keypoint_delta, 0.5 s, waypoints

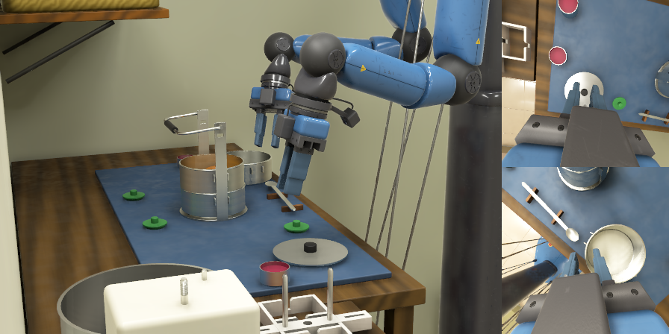R 31 415 1787, -15 91 -38, -93 0 37, 30. L 60 377 1295, -25 97 -8, -30 0 95, 22. Base. Camera 523, 0 26 97, 100 1 0

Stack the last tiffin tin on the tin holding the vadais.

R503557506505499500504499496 L499500500
